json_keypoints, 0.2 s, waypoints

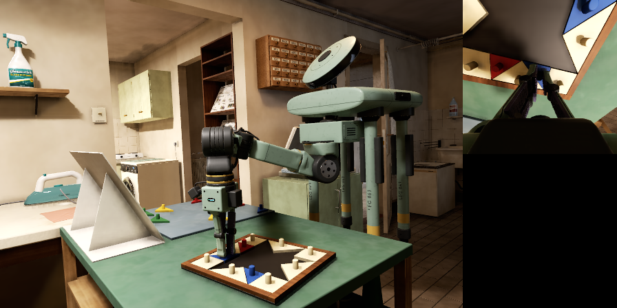R 811 184 34, 0 0 -100, 90 44 0, 9. Base. Camera 1194 773 294, -58 -81 -6, -81 58 -5
{"arm": {"points": [810.5, 184.1, 154.4, 797.9, 177.4, 34.4, 823.8, 190.2, 34.4]}, "base": [0.0, 0.0, 0.000]}

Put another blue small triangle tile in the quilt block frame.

{"arm": {"points": [810.8, 183.9, 153.7, 791.7, 173.9, 33.7, 830.2, 193.5, 33.7]}, "base": [0.2, -0.2, 0.000]}
